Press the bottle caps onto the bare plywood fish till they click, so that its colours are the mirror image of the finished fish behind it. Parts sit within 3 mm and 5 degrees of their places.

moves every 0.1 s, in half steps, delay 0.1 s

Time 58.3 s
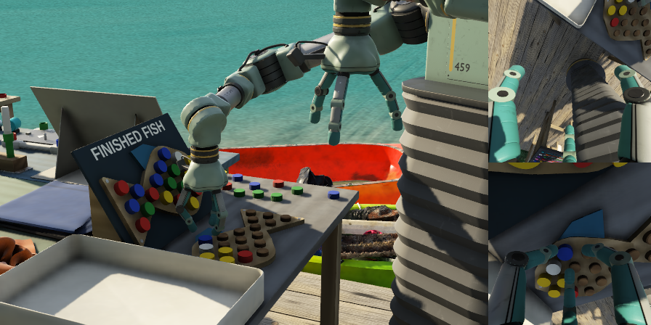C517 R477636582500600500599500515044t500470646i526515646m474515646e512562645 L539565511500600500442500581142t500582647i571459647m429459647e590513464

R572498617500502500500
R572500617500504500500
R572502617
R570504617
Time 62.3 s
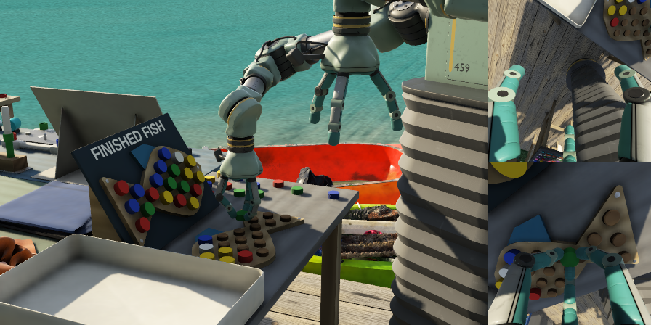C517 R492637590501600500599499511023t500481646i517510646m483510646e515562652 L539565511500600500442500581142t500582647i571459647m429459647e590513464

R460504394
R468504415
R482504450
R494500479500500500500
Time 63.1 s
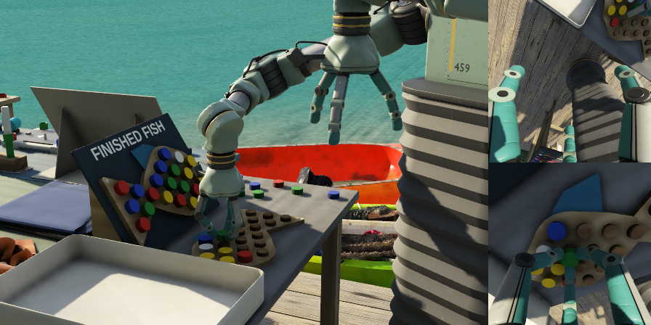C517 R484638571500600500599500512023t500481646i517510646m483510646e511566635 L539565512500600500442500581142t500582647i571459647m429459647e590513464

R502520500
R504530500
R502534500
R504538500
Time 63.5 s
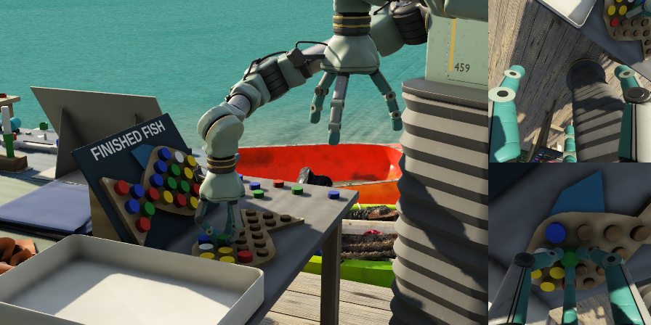C517 R484642571500600500599500512023t500481646i517510646m483510646e512568634 L539565511500600500442500581142t500582647i571459647m429459647e590513464

R502538500
R504536502
hold
hold
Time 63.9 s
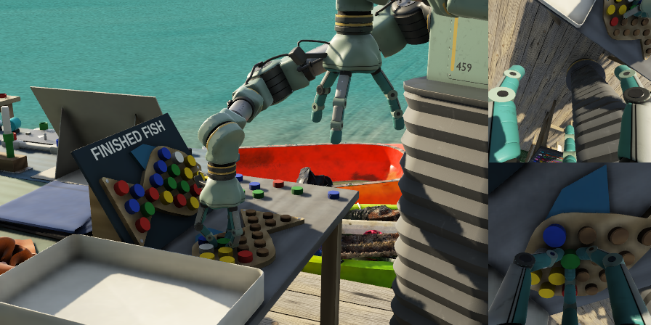C517 R484644571499600499599501511023t500482645i517510645m483511645e512569633 L540565512500600500442500581142t500582647i571459647m429459647e590513464

hold
hold
R504512504
R504500504
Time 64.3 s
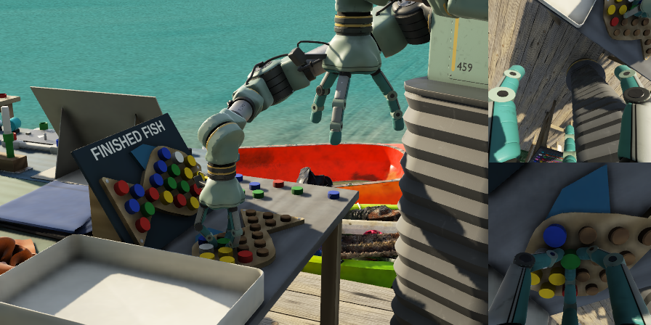C517 R484644571500600500599500511023t500482644i517510645m484511645e512569633 L539565511500600500442500581142t500582647i571459647m429459647e590513464

R504496502
R504498502
hold
hold
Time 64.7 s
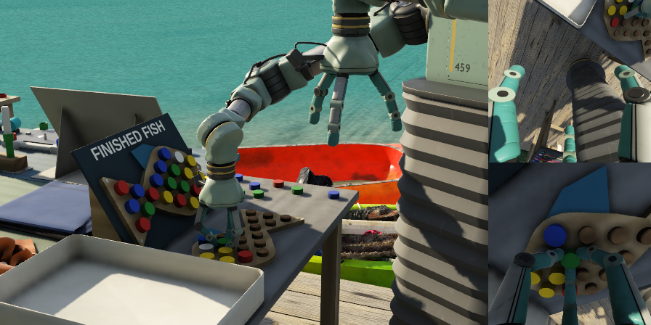C517 R484643571500600500599500512023t500482645i518510645m484511645e512569634 L538565511500600500442500581142t500582647i571459647m429459647e590513464

hold
R504496500
hold
hold
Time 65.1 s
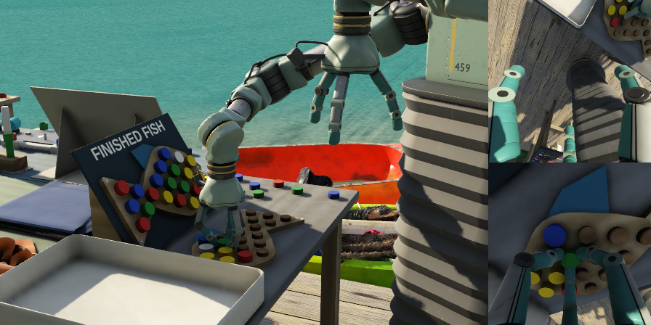C517 R484643571500600500599500512023t500482645i518510645m483511645e512569634 L539565511500600500442500581142t500582647i571459647m429459647e590513464

hold
Rt500518491i475486485m523486485
Rt500508497i489494495m510494495
R502498502t500499500i501500500m500500501
R502500502t500498500i501501500m499501500
Rt500498500i502502500m498501500
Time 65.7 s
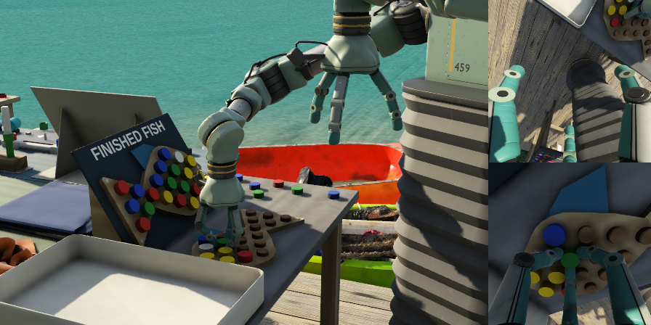C517 R484643571500600500599500512027t500479646i519511646m482512646e512569634 L539565511500600500442500581142t500582647i571459647m429459647e590513464

Rt500497500i503502500m497502500
Rt500492500i506504500m493503500
Rm492503501
Rt500494501i504502501m492503501
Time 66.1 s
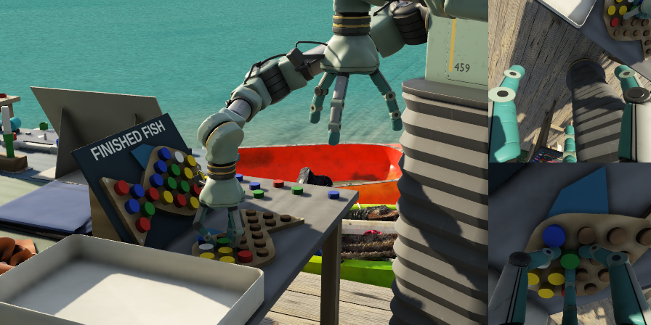C517 R484644571500600500599500512039t500472646i524514646m477514646e512569634 L539565511500600500442500581142t500582647i571459647m429459647e590513464

Ri502501501m494503501
Rm494503501
hold
Ri501501501
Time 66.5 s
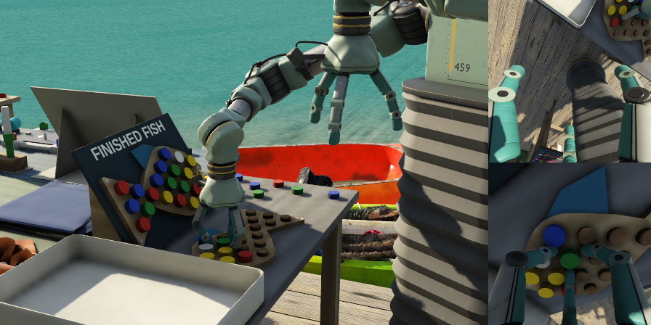C517 R484643571500600500599500512046t500470646i525515647m471517647e512569634 L539565511500600500442500581142t500582647i571459647m429459647e590513464

Rm498501501
Ri502501501m499500501
Rt500499500i502501500
R504496500m500500501
R504478500i502501500m501500500
R504452504i500501500m501500500
R507446529i499500500m502499500
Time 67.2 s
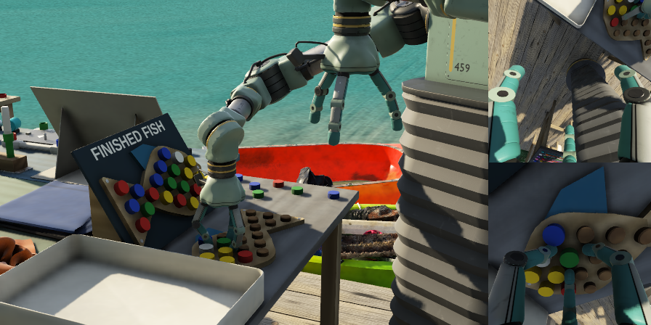C517 R484641571500600500599500512047t500469646i527516647m472516647e511567635 L539565511500600500442500581142t500582647i571459647m429459647e590513464

R517462564
R526484604
R535494627
R538498637500502500500
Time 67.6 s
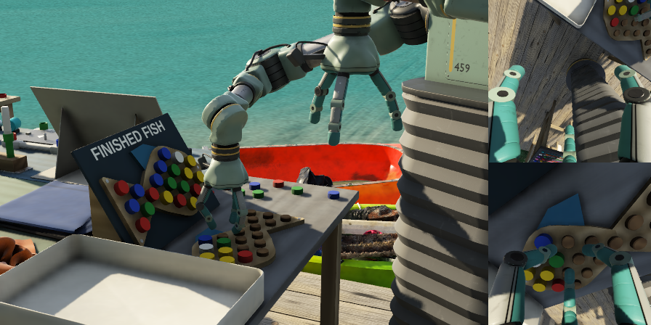C517 R487636586500600500599500512046t500469646i526516647m473515647e514562649 L539565511500600500442500581142t500582647i571459647m429459647e590513464

R538500639
R536502637500502500500
R534502637
R532504637
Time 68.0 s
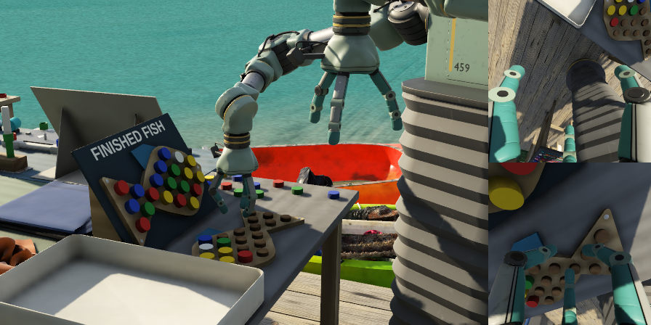C517 R493637610500600500599500511045t500469646i526516647m473515647e523554669 L539565512500600500442500581142t500582647i571459647m429459647e590513464

R526504640500502500500
R518504641
R508506642
R498508641
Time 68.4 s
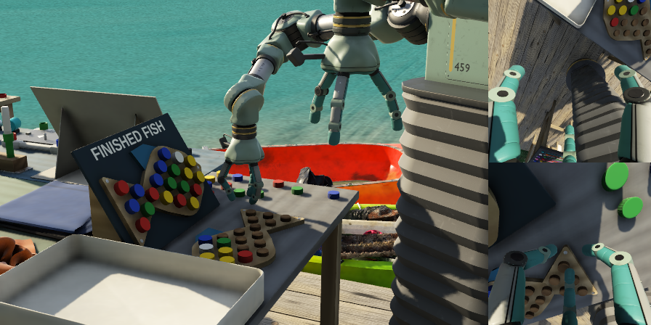C517 R496638634500600500599500510045t500469646i526516647m473515647e531541682 L539565512500600500442500581142t500582647i571459647m429459647e590513464

R488508640500502500500
R482508623
R481508601
R487506562
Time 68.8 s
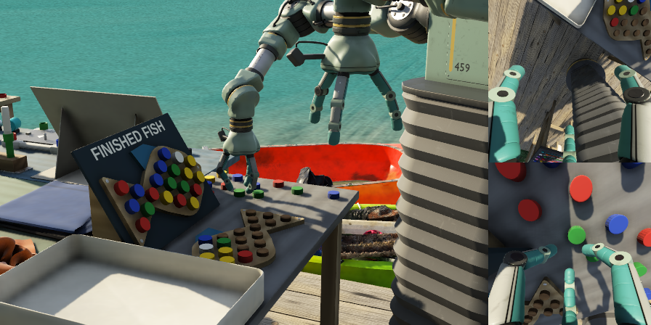C517 R493640656500600500600500509045t500469646i526516647m473515647e535533686 L539565512500600500442500581142t500582647i571459647m429459647e590513464

hold
hold
hold
R504514498t500502500i498498500m503498500
R504528500500502502500t500505500i496497500m505497500
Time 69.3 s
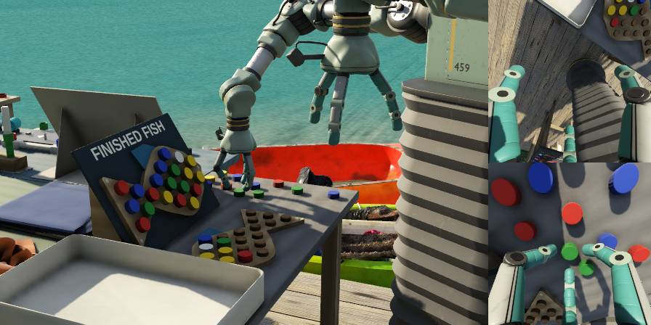C517 R492641660500600500600500509045t500469646i526515647m473515647e535532686 L539565511500600500442500581142t500582647i571459647m429459647e590513464

R504530500i496497500m505497499
Rt500505500i495498500m505497499
R502504500t500505500i495498500m505497500
R504498500t500505500i495497500
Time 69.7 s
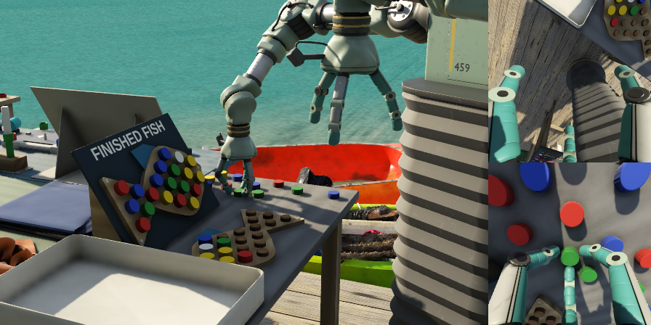C517 R492645660499600500600501508033t500475646i521512647m479512646e535535685 L539565512500600500442500581142t500582647i571459647m429459647e590513464

Rt500505500i496497500m504498500
R504492500t500505500i495497500m505497500
R504472500t500505498i493496497m507496497
R503452494t500513493i482489489m518489489
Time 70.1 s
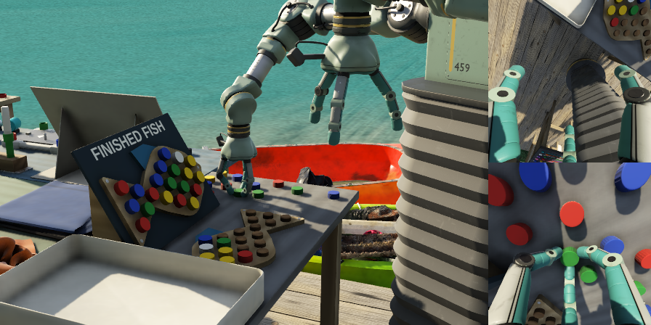C517 R492645660499600500600501508026t500479647i518511648m482510648e535535685 L539565511500600500442500581142t500582647i571459647m429459647e590513464

R509448457t500522488i472484480m528484480
R514462414500498500500t500523487i471483479m529484479
R518478377i472484480
R515486363m528485480
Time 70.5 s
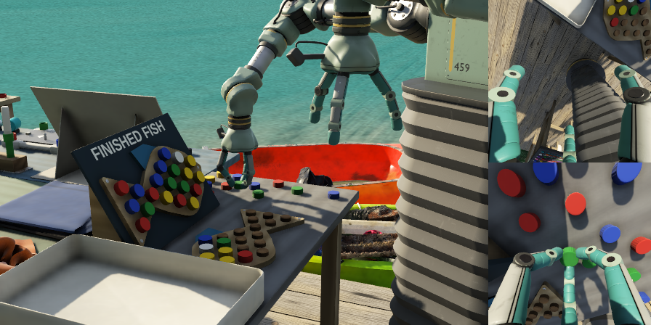C517 R493638651499600500600501509023t500480646i517510646m483509646e534534685 L539565512500600500442500581142t500582647i571459647m429459647e590513464

R512488360
R510490360500498500500
R506492360
R504494361e451578427
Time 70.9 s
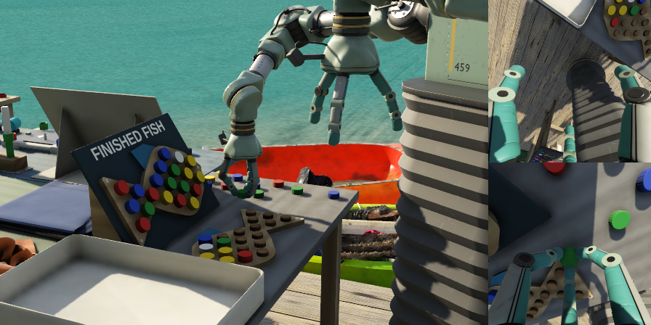C517 R495637627499600500600501510023t500480646i517510646m483509646e529546678 L539565511500600500442500581142t500582647i571459647m429459647e590513464

R500494361500498500500
R500494359
R498496359
R498498359
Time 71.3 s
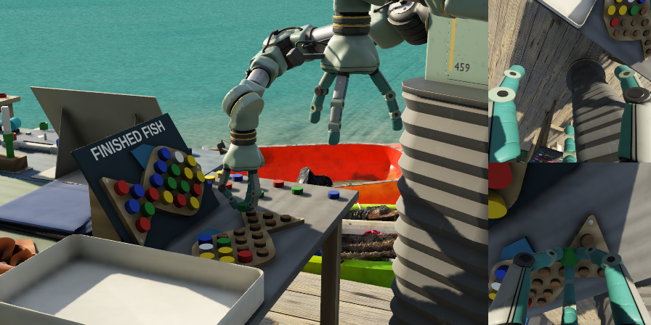C517 R495636603500600500599500511023t500480646i517510646m483509646e520558663 L539565511500600500442500581142t500582647i571459647m429459647e590513464

R498500361500498500500
R498500361
R501504369
R501506381500498502500
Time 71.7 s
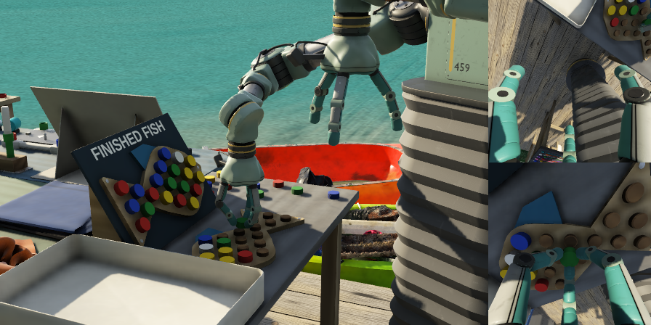C517 R494637579500600500599500511023t500480646i517510646m483509646e513566643 L539565511500600500442500581142t500582647i571459647m429459647e590513464

R503504421
R501500460
hold
hold
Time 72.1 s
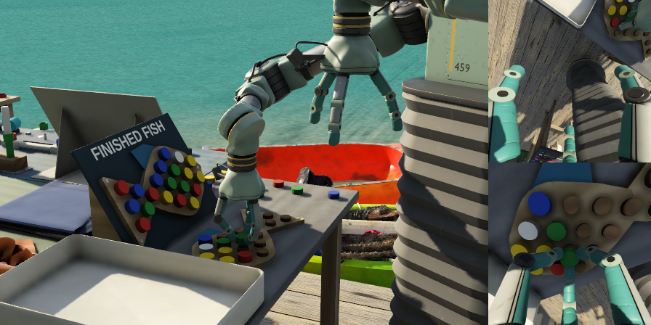C517 R494638566499600501599500512023t500480646i517510646m483509646e512569634 L539565511500600500442500581142t500582647i571459647m429459647e590513464

hold
hold
hold
R504508500
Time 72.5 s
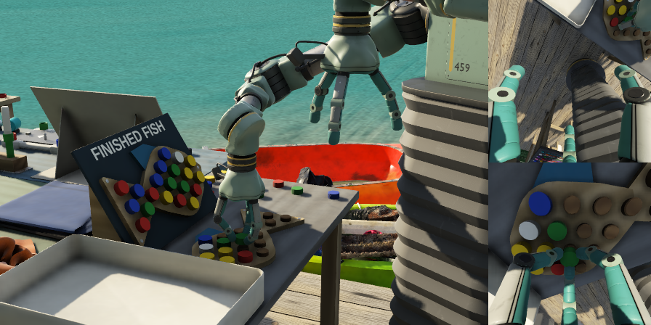C517 R494638566499600500599501512023t500480646i517510646m483509646e512569634 L539565512500600500442500581142t500582647i571459647m429459647e590513464

R506520499
R506532501
R504534502
R504538502
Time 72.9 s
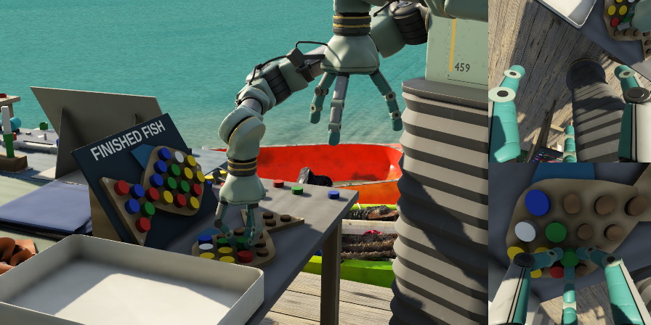C517 R494642566499600500599501512023t500480646i517510646m483509646e513571633 L539565511500600500442500581142t500582647i571459647m429459647e590513464

R504536500
R504536500
hold
hold
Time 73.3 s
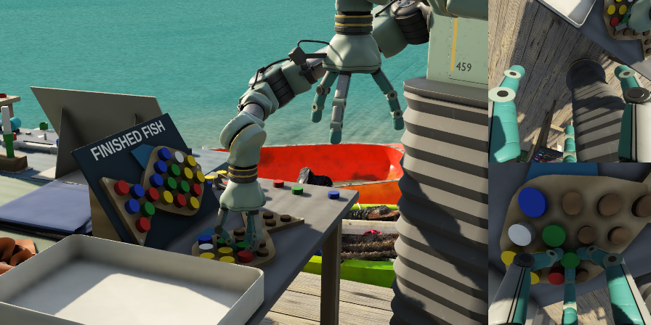C517 R494644566498600500599502512022t500481645i517510645m484510644e513572633 L540565512500600500442500581142t500582647i571459647m429459647e590513464

hold
R504512502t500511495i484491493m515491493
R504496502t500499500i499499500m500499500
R504492502t500498500i501500500m499500500
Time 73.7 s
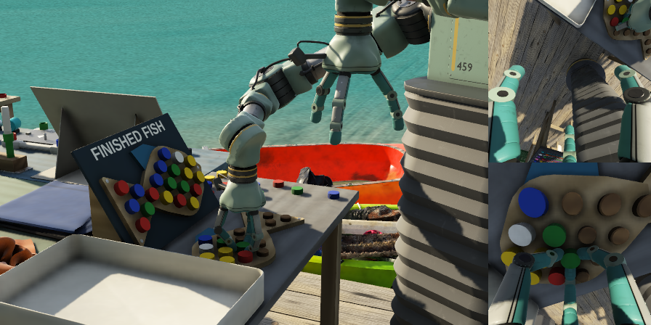C517 R494644566499600500599501512023t500481645i518511645m484510645e513572633 L539565511500600500442500581142t500582647i571459647m429459647e590513464

R504492502t500498500i502501500m498501500
R504490502t500497500i502501500m498501500
R506486501t500494501i505503501m494503501
R506468499t500493501i505503501m492504501
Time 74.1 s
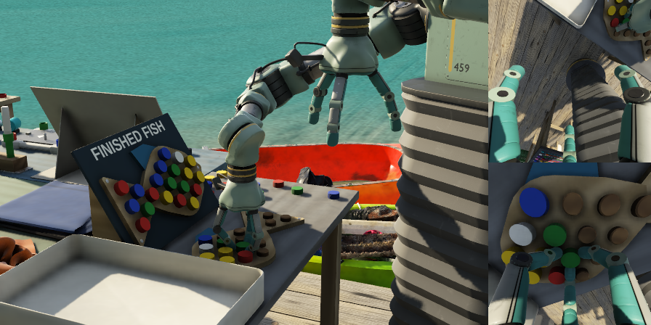C517 R494643566499600500599500512030t500477645i521512645m481512645e513571633 L538565511500600500442500581142t500582647i571459647m429459647e590513464

R505452506500502500500t500494501m494503501
R504454536500512500500i503501501
R506472574500524500500
R509488612500536500500
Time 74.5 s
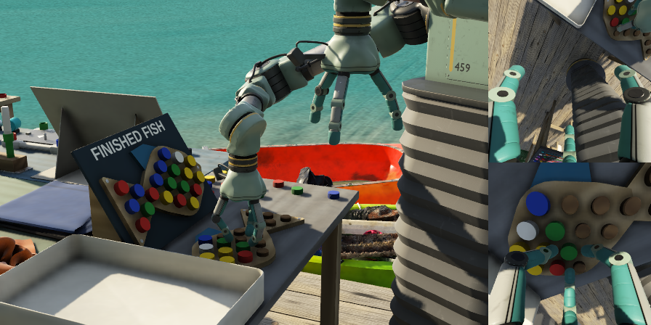C517 R494637569499600500600501509043t500471646i526515646m475515646e512567639 L539565511500600500442500581142t500582647i571459647m429459647e590513464

R511496632500542500500
R510496642500544500500
R506498642500544500500
R502498641500544500500
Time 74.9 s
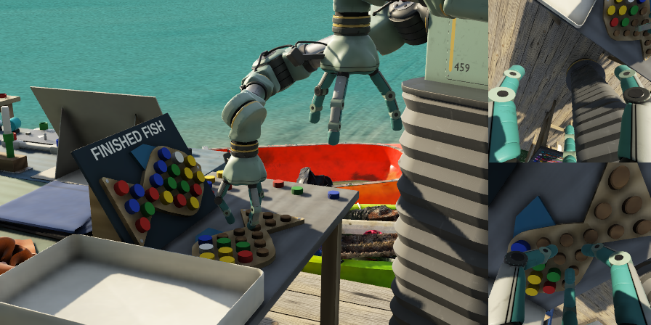C517 R496636592499600500599501484043t500470646i526515647m475515646e520562659 L539565512500600500442500581142t500582647i571459647m429459647e590513464

R498500641500546500500
R494500642500546500500
R492500642500546500500
R488500642500544500500
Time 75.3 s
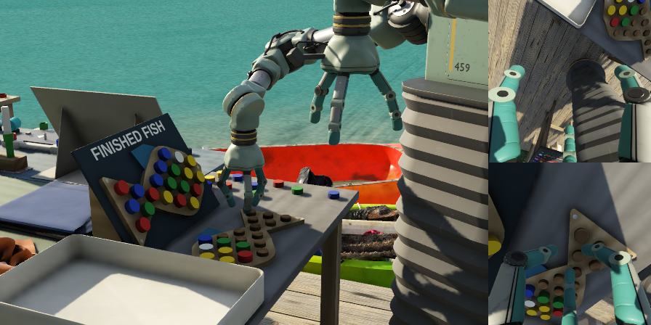C517 R494637619499600500589501455043t500470646i526515647m475515646e528551676 L539565511500600500442500581142t500582647i571459647m429459647e590513464

R484502641500544500500
R478502639500544500500
R475502638500544500500
R469502638500546500500
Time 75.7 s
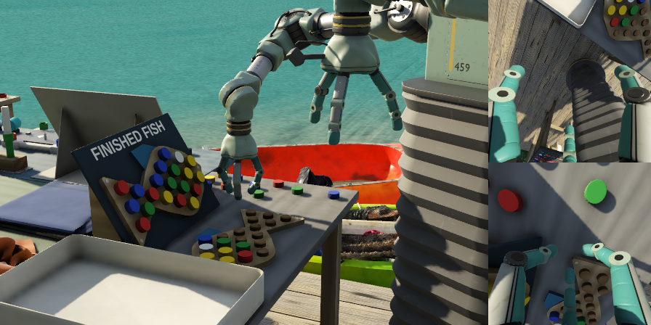C517 R491638640500600500577500436043t500470646i526515647m475515646e533538684 L539565512500600500442500581142t500582647i571459647m429459647e590513464

R465502637500546500500
R459504635500544500500
R453504632500544500500
R444506629500544500500
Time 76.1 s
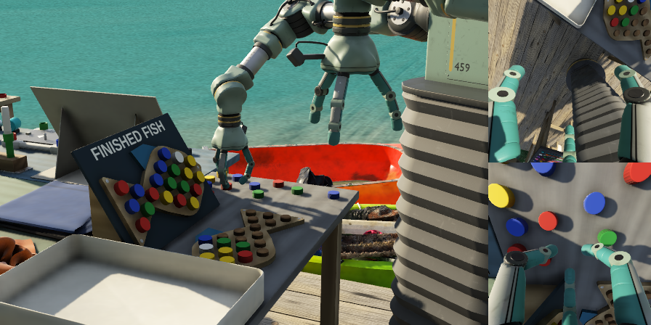C517 R484639664500600500557500418043t500470646i526515647m475515646e534534685 L539565511500600500442500581142t500582647i571459647m429459647e590513464

R441506621500544500500
R445506603500538502500
R455506580502530502500
R471504548502518502500
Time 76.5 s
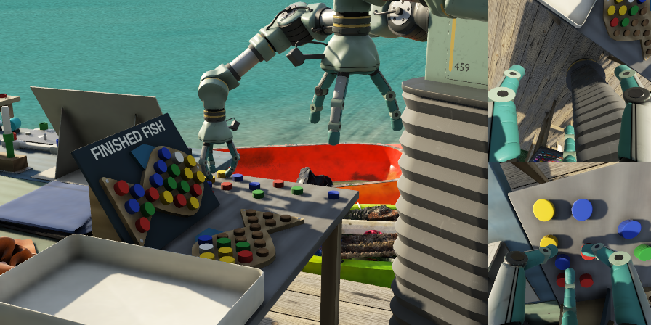C517 R473640686500600499533499405043t500470646i526515647m475515646e533543683 L539565512500600500442500581142t500582647i571459647m429459647e590513464

hold
hold
R504494500
hold
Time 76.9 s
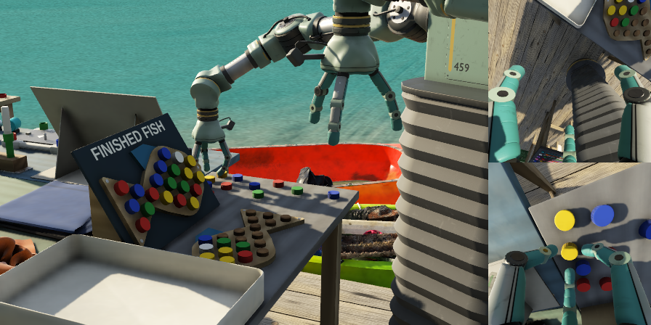C517 R471641689500600500529500404044t500470646i526515647m475515646e532546681 L539565511500600500442500581142t500582647i571459647m429459647e590513463

R504496500500500500500
R504496500
R504506500t500504501i495498500m503498501
R504520500
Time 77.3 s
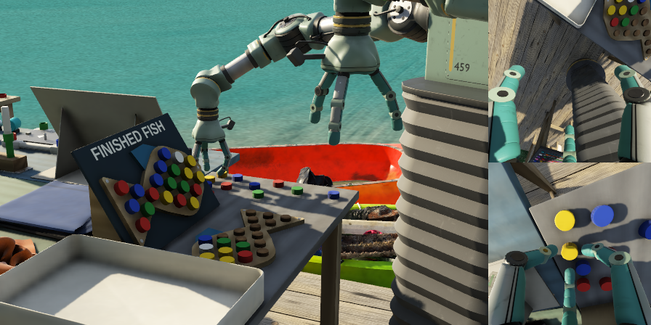C517 R471641689500600500529500404042t500471646i525515647m475515646e532546681 L539565511500600500442500581142t500582647i571459647m429459647e590513464

R504528500t500504500i495497500m504497500
R504522500t500506500i495497500m505497500
R504508500t500506500i495497500m505497500
Rt500505500i495497500m505497500
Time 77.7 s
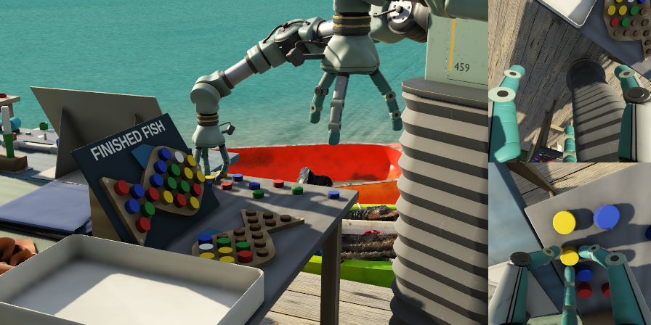C517 R471645689500600500529500404031t500477647i520512647m479512647e531550679 L539565511500600500442500581142t500582647i571459647m429459647e590513464

Rt500506500i495497500m505497500
Rt500506498i493496497m507496497
R504484500t500515493i482489489m519489489
R504462500t500522487i472483480m529484480
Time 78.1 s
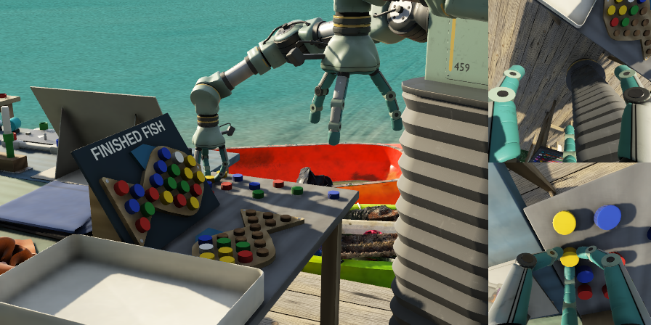C517 R471645689500600500529500404025t500480647i517510647m481511647e531550680 L539565511500600500442500581142t500582647i571459647m429459647e590513464

R514448484500498500500t500524486i471483479m530483479
R533454456500496500500
R556472423500494500500
R567484400500492500500t500522487
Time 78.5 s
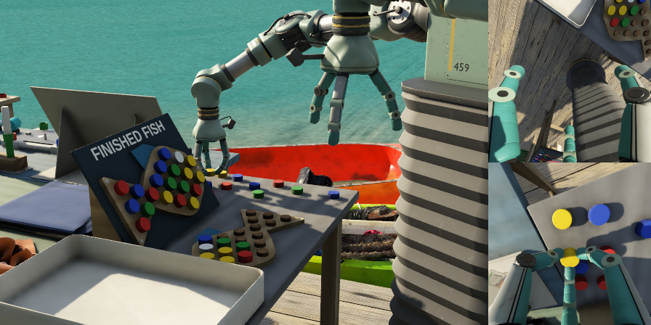C517 R473639685500600500531500405023t500482646i517510646m483510646e533539684 L539565512500600500442500581142t500582647i571459647m429459647e590513464

R570488385500490500500
R565490378500490500500
R558492373498490500500
R550492372498490500500
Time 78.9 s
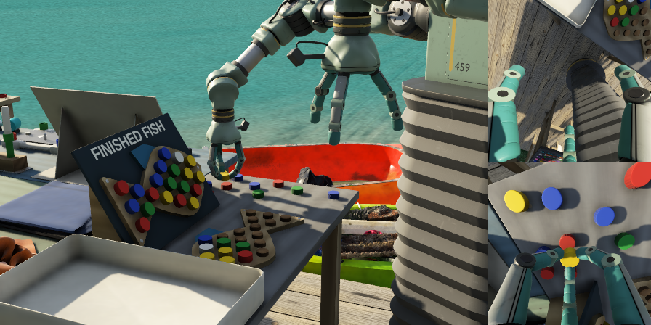C517 R485637663500600501536501407023t500482646i517510646m483510646e535532686 L539565511500600500442500581142t500582647i571459647m429459647e590513464

R544492370498490500500
R539492369500490500500
R535494367500490500500
R531494366500490498500
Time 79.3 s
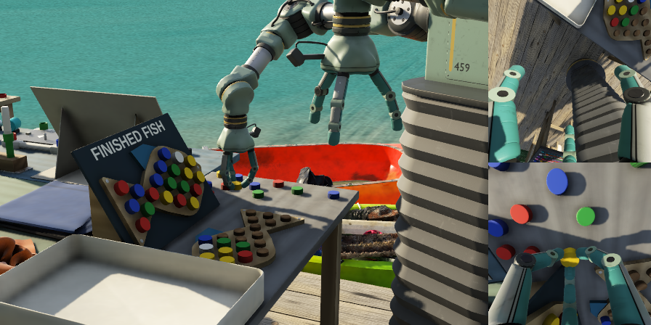C517 R492636640500600500542500409023t500482646i517510646m483510646e533539684 L539565511500600500442500581142t500582647i571459647m429459647e590513464

R527496366498490498500
R525496366498490500500e466582446
R523496367500490500500
R521496365500490500500
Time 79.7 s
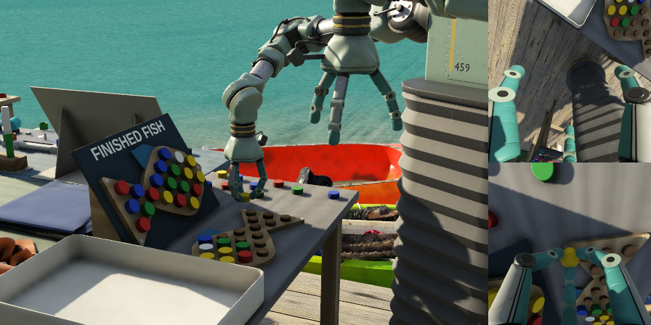C517 R496636620500600500547500412023t500482646i517510646m483510646e528552676 L539565511500600500442500581142t500582647i571459647m429459647e590513464

R521496365500490500500
R521498365500490500500
R521498365500488500500
R519498365500488500500
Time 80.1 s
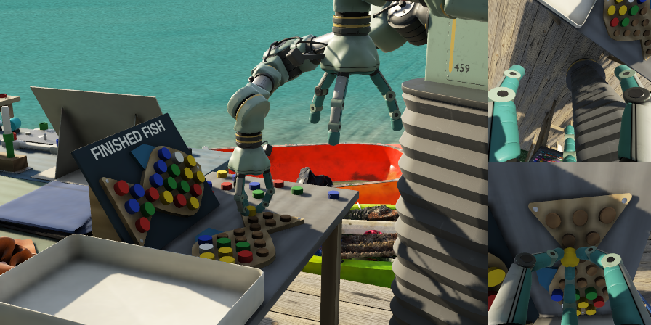C517 R500636594500600500553500415023t500482646i517510646m483510646e521565660 L539565511500600500442500581142t500582647i571459647m429459647e590513464

R521500367500490502500
R521502367500490502500
R522502377500490500500e467520385
R518502395500492500500e473508400
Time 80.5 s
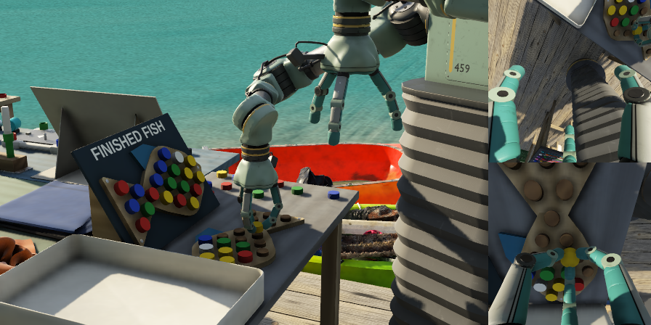C517 R502637573500600500558500418023t500482646i517510646m483510646e515572640 L539565511500600500442500581142t500582647i571459647m429459647e590513464

R514502428e482502430
R512502462
hold
hold
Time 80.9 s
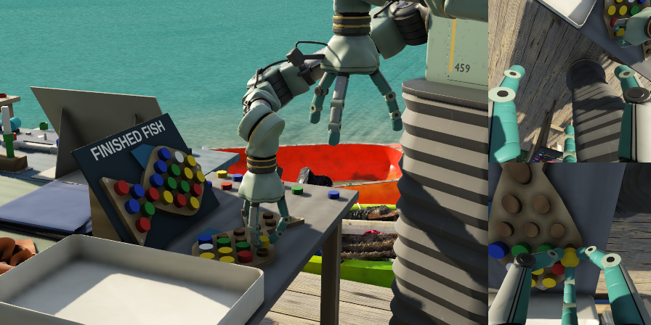C517 R505638561500600501560500420023t500482646i517510646m483510646e513572631 L539565511500600500442500581142t500582647i571459647m429459647e590513464

hold
R502496500
R502502500500498500500
R500514500
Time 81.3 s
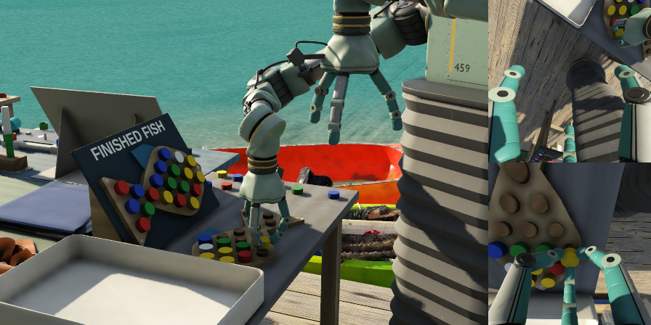C517 R505638562500600500560500420023t500482646i517510646m483510646e513573631 L539565512500600500442500581142t500582647i571459647m429459647e590513464

R500526502t500521489i471483479m530483479e502502496
R500534502e501502494
R502536502
R502538500
